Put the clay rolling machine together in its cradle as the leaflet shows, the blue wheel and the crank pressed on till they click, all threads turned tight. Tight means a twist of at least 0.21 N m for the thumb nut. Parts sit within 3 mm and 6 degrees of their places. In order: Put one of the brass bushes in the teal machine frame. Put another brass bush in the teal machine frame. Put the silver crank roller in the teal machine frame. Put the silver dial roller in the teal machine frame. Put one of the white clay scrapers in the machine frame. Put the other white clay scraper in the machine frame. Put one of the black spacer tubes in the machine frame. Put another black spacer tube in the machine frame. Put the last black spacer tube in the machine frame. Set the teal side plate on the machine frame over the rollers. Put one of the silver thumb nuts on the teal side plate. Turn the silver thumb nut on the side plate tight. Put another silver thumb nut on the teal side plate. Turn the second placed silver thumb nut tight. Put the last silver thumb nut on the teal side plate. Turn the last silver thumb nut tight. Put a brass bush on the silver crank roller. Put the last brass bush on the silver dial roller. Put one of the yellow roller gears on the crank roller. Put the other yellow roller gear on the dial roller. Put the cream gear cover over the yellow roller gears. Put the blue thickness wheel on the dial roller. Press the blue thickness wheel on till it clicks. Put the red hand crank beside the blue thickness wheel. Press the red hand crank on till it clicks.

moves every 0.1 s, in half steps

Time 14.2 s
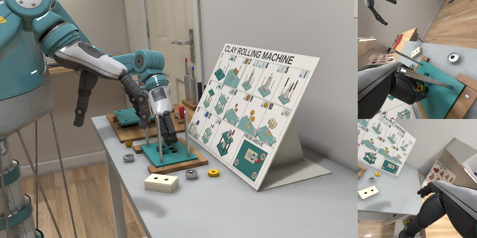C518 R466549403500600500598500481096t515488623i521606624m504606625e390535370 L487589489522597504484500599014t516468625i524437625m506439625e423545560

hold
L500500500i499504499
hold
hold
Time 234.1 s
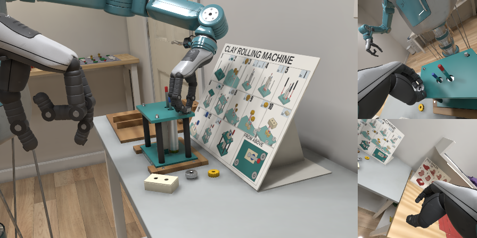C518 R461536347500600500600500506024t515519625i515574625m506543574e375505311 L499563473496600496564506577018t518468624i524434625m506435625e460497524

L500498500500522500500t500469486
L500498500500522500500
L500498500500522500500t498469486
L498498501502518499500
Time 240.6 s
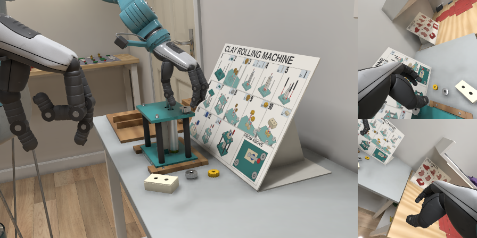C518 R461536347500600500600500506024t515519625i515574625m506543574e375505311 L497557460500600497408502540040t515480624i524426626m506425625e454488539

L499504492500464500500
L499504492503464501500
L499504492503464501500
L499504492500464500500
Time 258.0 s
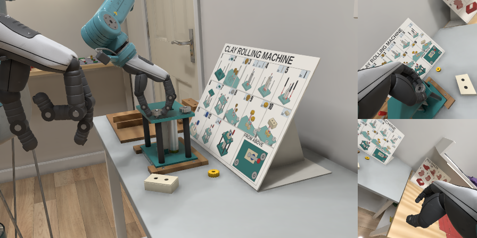C518 R461536347500600500600500506024t515519625i515574625m506543574e375505311 L481563466500600500401500484020t516471624i524435624m506436625e458487533

L500500500500602500500
L500500500500602500500i499507498m499509496
L498500501499602503500
L498500501499598503500
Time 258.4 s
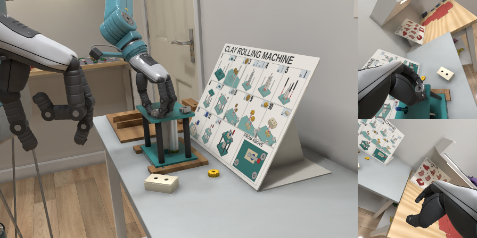C518 R461536347500600500600500506024t515519625i515574625m506543574e375505311 L481563467500600501424499564019t516470624i524435625m506436625e450480545

L500498500498562501500
L500498500498522501500
L500498500500504500500t499487496i499507499m500508497
Lt499490497i499505499m501507498
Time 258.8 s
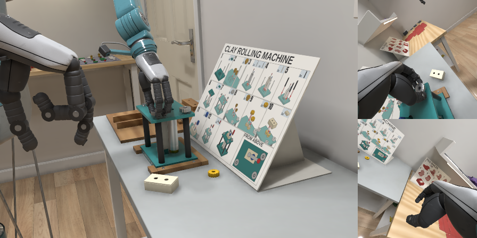C518 R461536347500600500600500506024t515519625i515574625m506543574e375505311 L481563467500600500444500583019t516470624i524434625m506436625e451474544

Lt499492498i499504499m500506498
L499498498t500497499i500502499m500502499
L499496498500496500500t501500500i500500499m499500500e495512508
L497496499501462502500t500501500i500499500m500499500
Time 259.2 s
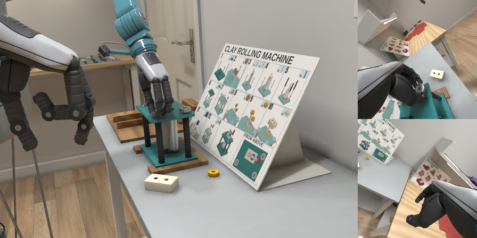C518 R461536347500600500600500506024t515519625i515574625m506543574e375504311 L481563466500600500444500583021t516471624i524434625m506435625e450476545

L498498501501422502500t500501500i500498500m500498500
L500500500499400498500t500502499i500497500m500498499
L502498499499392498500t500505500i500495500m500496499e530546454
L502498499499392498500t499505500m500496499
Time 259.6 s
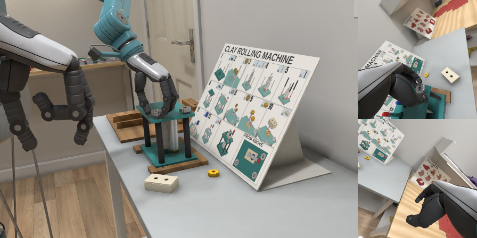C518 R461536347500600500600500506024t515519625i515574625m506543574e375504311 L481563466499600499405499530028t516474624i524430625m506432625e452487542

L500500500502392499500i500498500m501497500e543538417
L499502498502392499500i500501500e542528404
L499502498502392499500
L501502497502392499500e523534414
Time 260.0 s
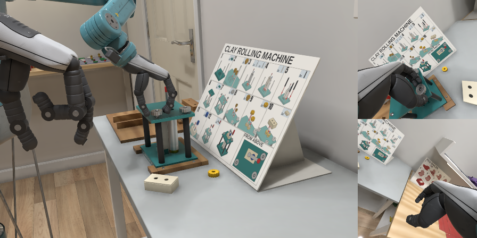C518 R461536347500600500600500506024t515519625i515574625m506543574e375505311 L481563466500600499412500452033t515477624i524429625m506429625e460495525

L499504498503394501500e521510417
L497502499502428499500e516490442
L500498500502472499500
L500500500i500499500
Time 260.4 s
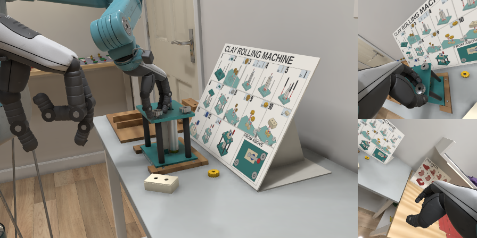C518 R461536347500600500600500506024t515519625i515574625m506543574e375505311 L481563466500600500448500414033t515477624i524429625m506429625e463495513

hold
Lt500499500i500500501m500501500
Lt500496500i500503500m500504500
Li500504500m500504500
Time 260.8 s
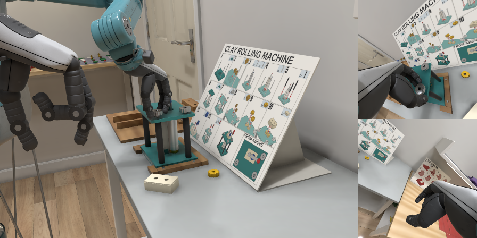C518 R461536347500600500600500506024t515519625i515574625m506543574e375505311 L481563466500600500448500415031t516476624i524429625m506430625e463495513

L500500500500502500500t500496500i500505500m500504500
L500500500500504500500t500497500i500504500m500504500
L500500500500510500500t499497500i500504500m500504500
L500500500500520500500t499500500i500501500m500501500
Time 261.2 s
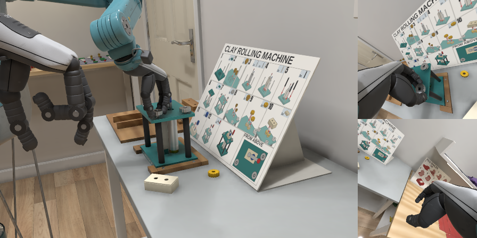C518 R461536347500600500600500506024t515519625i515574625m506543574e375505311 L481563466500600500445500417023t516473624i524434625m506434625e463495513

L500500500500550500500t500493498i499503499m500503499
L500500500500582500500t501486496i499506498m500505497e492470552
L499500503500596500500t501483495i499508498m500507497
L499500503498600501500i499508498e478462577
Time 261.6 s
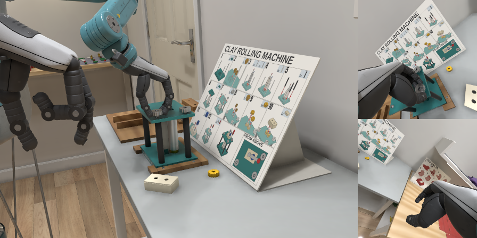C518 R461536347500600500600500506024t515519625i515574625m506543574e375505311 L481563466500600500415500448021t516471624i523435625m506435624e461490523

L501500502498602501500i499509498m499507498
L501500502500602500500e464464580
L501500502500600500500
L501500502498600501500t500484495
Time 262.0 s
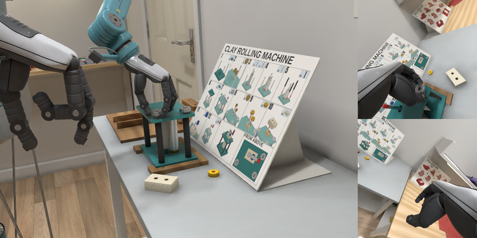C518 R461536347500600500600500506024t515519625i515574625m506543574e375504311 L481563466500600501404500529020t516470624i524435625m506436625e454483539

L499500503499602503500e466476550
L498502501499600503500e487456516
L501500502498566501500
L503498501497526499500
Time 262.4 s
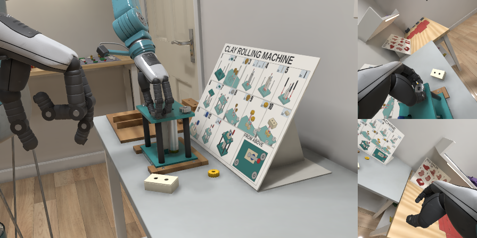C518 R461536347500600500600500506024t515519625i515574625m506543574e375504311 L481563467500600500443500582019t516470624i524435625m505435625e451475544

hold
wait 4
L500498500
hold
hold
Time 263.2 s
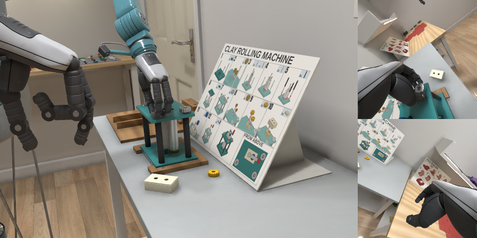C518 R461536347500600500600500506024t515519625i515574625m506543574e375504311 L481563467500600500445500583019t516470624i524435625m505435625e451474544

L500496500t500491498i499506498m500505498
L500494500501492502500t500498500i500501500m500501500
L497496499501458502500t500501500i500499500m500499500
L498496501500420500500t500501500i500498500m500498500
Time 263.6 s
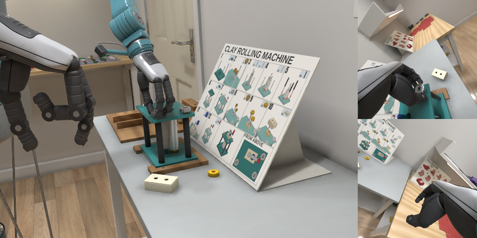C518 R461536347500600500600500506024t515519625i515574625m506543574e375504311 L480563466499600500428499570023t515472624i524434626m505433626e450478546

L501496502499398498500t501501500i500498500
L503498501501392497500t500502500i500498500m500499500e531546454
L501500497502392499500t500504500i500496500m500496500
L501500497500394500500t500504500e543534417
